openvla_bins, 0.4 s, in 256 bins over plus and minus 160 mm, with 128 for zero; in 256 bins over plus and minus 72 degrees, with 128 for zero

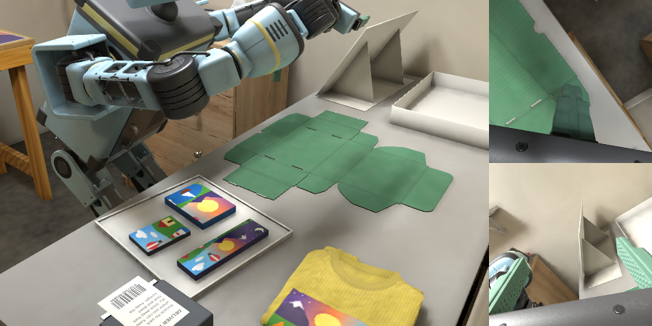R 240 -369 1092, 50 -35 79, 77 59 -22, 100. L 95 -253 1357, -7 89 46, -7 -46 88, 0. Base. Camera 591, 3 -87 -49

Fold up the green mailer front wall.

175 132 79 186 135 179 232 125 135 121 129 125 127 0 128 128 128
